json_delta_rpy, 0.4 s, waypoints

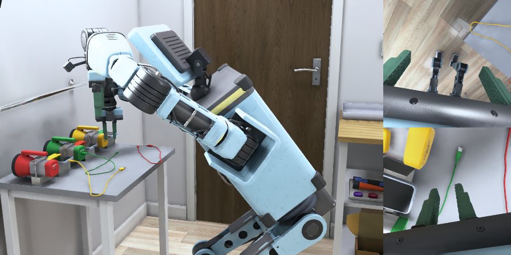R 495 -436 89, 0 -1 -100, -98 -19 0, 26. L 491 106 322, 0 0 -100, 0 -100 0, 110. Base. Camera 381 1585 621, -11 -96 -24, -99 12 -1

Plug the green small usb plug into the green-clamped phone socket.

{"right": {"position": {"x": -14.1, "y": -33.6, "z": -25.0}, "rotation": {"roll": 0.0, "pitch": -0.1, "yaw": -17.0}}, "left": {"position": {"x": 0.0, "y": -0.1, "z": 0.0}}, "base": {"forward": 0.0, "left": -0.1, "turn_left": 0.0}}
